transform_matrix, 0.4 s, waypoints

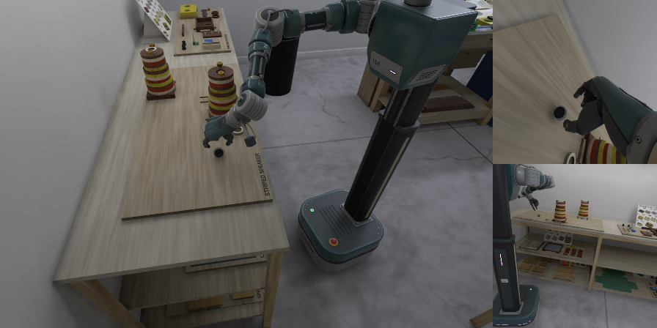R 653 -76 962, -6 -39 -92, 98 -19 1, 35, tips 15 12 124, 15 81 125, 6 43 74, -10 40 66, -21 39 60. Base. Camera 810 626 1584, -25 -66 -71, -93 36 -1
matrix: 0.177 0.982 -0.061 0.653 0.901 -0.186 -0.391 -0.076 -0.395 0.014 -0.919 0.962; gripper: 0.035; thumb: 0.015 0.012 0.124; index: 0.015 0.081 0.125; middle: 0.006 0.043 0.074; ring: -0.010 0.040 0.066; little: -0.021 0.039 0.060
base: 0.000 0.000 0.000

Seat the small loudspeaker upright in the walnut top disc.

matrix: 0.170 0.983 -0.070 0.653 0.889 -0.184 -0.419 -0.075 -0.424 0.009 -0.905 0.963; thumb: 0.014 0.012 0.124; index: 0.016 0.080 0.125; middle: 0.006 0.044 0.074; ring: -0.010 0.040 0.065
